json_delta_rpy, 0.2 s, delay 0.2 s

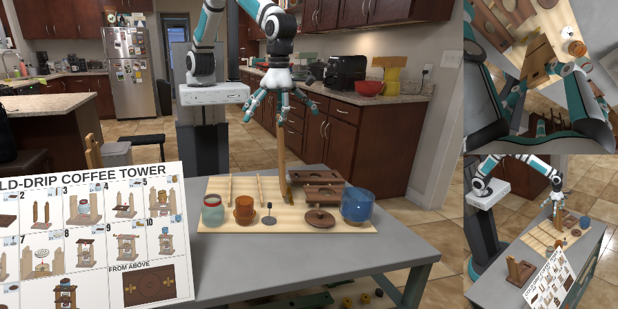R 621 168 299, 0 0 -100, -23 -97 0, 158, tips 0 -118 127, 25 -9 148, 69 95 129, -69 95 129, -25 -9 148. Base. Camera 1380 -133 502, -91 19 -37, 21 98 -2

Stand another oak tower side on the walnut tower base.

{"arm": {"position": {"x": -0.4, "y": -14.9, "z": 19.0}, "rotation": {"roll": 0.2, "pitch": 0.1, "yaw": 4.9}}}
